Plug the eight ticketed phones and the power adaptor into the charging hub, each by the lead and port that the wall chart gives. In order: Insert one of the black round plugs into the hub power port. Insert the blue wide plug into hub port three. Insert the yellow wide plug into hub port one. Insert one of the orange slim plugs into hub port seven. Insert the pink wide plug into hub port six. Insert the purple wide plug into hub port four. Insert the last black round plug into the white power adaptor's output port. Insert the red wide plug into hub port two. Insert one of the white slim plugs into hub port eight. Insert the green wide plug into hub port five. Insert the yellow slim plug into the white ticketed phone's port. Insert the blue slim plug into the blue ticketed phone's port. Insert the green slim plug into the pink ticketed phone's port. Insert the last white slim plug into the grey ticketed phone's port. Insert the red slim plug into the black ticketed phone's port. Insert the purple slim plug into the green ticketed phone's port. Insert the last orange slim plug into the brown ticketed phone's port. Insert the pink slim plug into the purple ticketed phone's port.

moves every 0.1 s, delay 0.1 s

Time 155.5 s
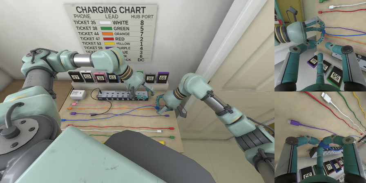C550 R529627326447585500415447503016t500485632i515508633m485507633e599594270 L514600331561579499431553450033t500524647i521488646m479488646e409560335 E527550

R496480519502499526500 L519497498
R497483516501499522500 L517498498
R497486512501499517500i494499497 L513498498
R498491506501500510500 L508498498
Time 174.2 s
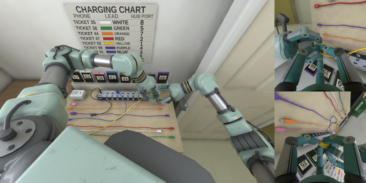C550 R527619334421562501438421501017t500484632i515507632m486507632e597597269 L523610334551586501425545451001t500509647i507496647m492495647e423560341 E527550

Rt500501499i496499498 Li487508492m513507493
Ri496500498m503500499 Lt500490495i486508491m514508492
Lt500489494i485509490m515509491
Ri496499498 Lt500488493i484509489m516509490
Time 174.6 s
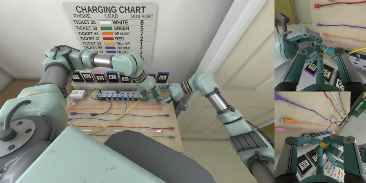C550 R527619334421562501438421501017t500484632i516508633m486507632e597597269 L523610334551586501425545451001t500508646i507496647m492495647e423560341 E527550

Rt500501500i499500500m501500500 Li483510488m517510489
Rt500499500i501500500m499500500 Lt500487493
Rt500497500i502501500m497501500
Rt500496500i502502500m496502500
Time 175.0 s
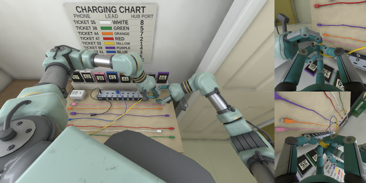C550 R527618334421562501438421500019t500483632i518508633m486507632e597597269 L523610334551586501425545451000t500508646i507496647m492496647e423560341 E527550

Rt500496500i502502499m496503500
Rm497502500
Ri501502499
R501498498i501501500
R504496498
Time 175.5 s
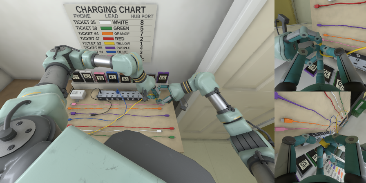C550 R527618335421562501438421500027t500479632i520510632m482510632e597597269 L523610334551586501425545451000t500508646i507496647m492496647e423560341 E527550

R508494498i499500500 L499498499500499500500
R515494498m499501500 L495497501499496501500
R520495498t500499501i499501500 L487495503498491503500
R523497498 L475492507497482505500
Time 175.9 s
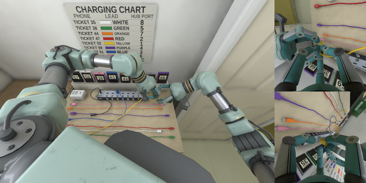C550 R530617334421562501438421500027t500479632i520510632m481510632e599595268 L522610335551586501426544449000t500508646i507496647m492496647e422560341 E527550

R520498498 L465489511495474507500
R514497496500500498500 L458488513494469509500
R508495493500500494500 L456488514493468509500
R506492487500500488500 L455488514494468509500
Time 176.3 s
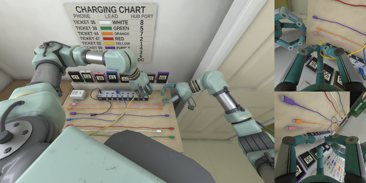C550 R536616334422563501437422501028t500478633i519511632m481511632e602594267 L509607339541590510442535426000t500508646i507496647m492496647e414553338 E527550

R507489482500500483500 L454489515494468509500
R509486478500500480500 L451491516494469510500
R509485477499500478500 L448494517493469510500
R509486477499500478500 L445497519493469509500
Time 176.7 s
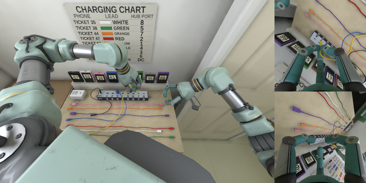C550 R539613328436577501423436501028t500478633i519511632m481511632e609585267 L492604345526595516471523407000t500508646i507496647m492496647e405547333 E527550

R509486478499500478500 L443500520494469509500
R509487478500500478500 L441501521494470509500
R509487478500500478500 L441502521494470509500
R509487477499499478500e502462511 L442503520494470509500
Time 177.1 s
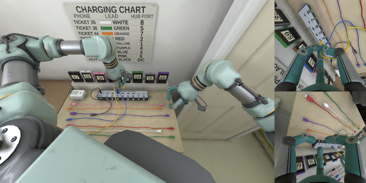C550 R543610321459591501409459501028t500478633i519511632m481511632e613572270 L471604353510598515506514401000t500508646i507496647m492496647e396545327 E527550

R509487477499499479500e500462511 L445508519494471509500
R508487478499500479500e496460513 L455521516495472509500
R508488479499500479500e494460513 L467534511496475508500
R507489482499500482500 L482538505497481506500
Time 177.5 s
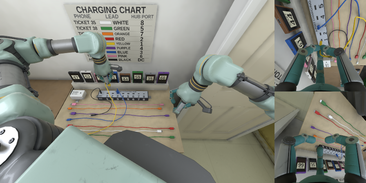C550 R547606314484599500401484501028t500478633i519511632m481511632e612558274 L453609359496600508539509408000t500508646i507496647m493496647e392546323 E527550

R506491486500500486500 L493532501498488504500
R504495491 L499520499
hold
hold
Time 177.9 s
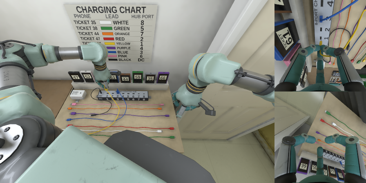C550 R549604309499600500400499501028t500478633i519511632m481511632e611551276 L449620360491599505551509415000t500508646i507496647m493496647e394549324 E527550

hold
hold
L501502499501500501500
L501506500501500502500
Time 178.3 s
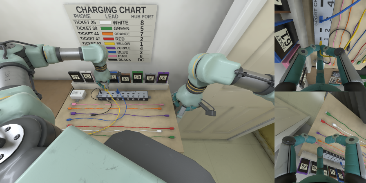C550 R549604310499600500400499501028t500478633i519511632m481511632e611551276 L449620360491599505551509414000t500508646i507496647m493496647e394549325 E527550

L501509500502500503500
L501508500502500503500
L501507499
L501506498
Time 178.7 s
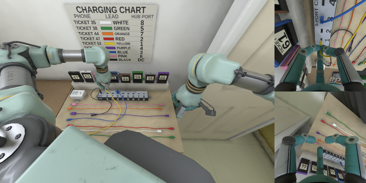C550 R549604310499600500400499501028t500478633i519511632m481511632e611551276 L450624361487599507551512415000t500508646i507496647m493496647e395550326 E527550

L500505498
L500505499
L500504499
L501505499
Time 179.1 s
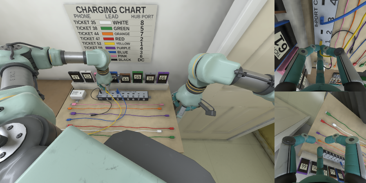C550 R549604310499600500400499501028t500478633i519511632m481511632e611551276 L449626361487599507551513415000t500508646i507496647m493496647e396551326 E527550

L501506498
L500507498
L500508499
L500509499
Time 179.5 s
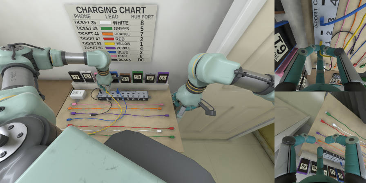C550 R549604310499600500400499501028t500478633i519511632m481511632e610551277 L450627361487599507551513415000t500508646i507496647m493495647e396552327 E527550

hold
hold
L500505498
hold
hold
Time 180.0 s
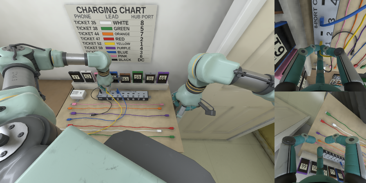C550 R549604310499600500400499501028t500478633i519511632m481511632e610551277 L450628361487599507551513415000t500508646i507496647m492495647e396552327 E527550

R503499498500503501500 L500502499t500490494i485509490m515509490
R505498498500506502500 L500499499t500499497i495503495m505503495
R508498497501509504500 Lt500509500i507496499m494497499
R510498496502511506500 L500497498t500512501i511494500m490494500
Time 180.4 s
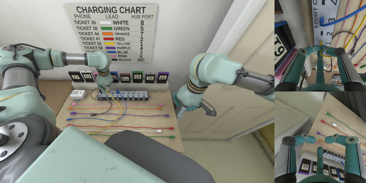C550 R550604309497600500400497507028t500478633i519511632m481511632e612551275 L450628361487599507551513415002t500510645i507496646m492495645e396552327 E527550

R511498495502513506500 L501491498500500500500t500513502i512493501m488493501
R512498494502513506500 L501481497500501500500t500509501i508496501m493496501
R511497494502514506500 L501464494499508500500t500503500i503498500
R511498495502514507500 L501450490498517501500t500499500
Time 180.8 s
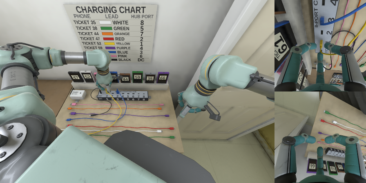C550 R554603308490599504403490523028t500478633i519511632m481511632e618553268 L450623360487599507549512413027t500522647i518490646m482490646e395550326 E527550

R510498495502513507500 L508449487496525501500
R511498495502513507500 L517458486496530501500
R512498495502513506500 L528473486495533501500
R512498496502514506500e512510482 L536484488496534501500
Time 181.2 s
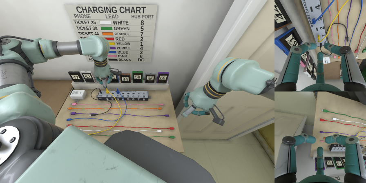C550 R557603307483598508409481538028t500478633i519511632m481511632e624555262 L454608356489599507517509402026t500521647i518489646m482490646e396545327 E527550

R511499496501514506500 L542491488496534501500
R511499496502513506500 L543494489496533501500
R511498495502513507500 L543495489496533501500
R510498494502513507500 L543495488496533500500
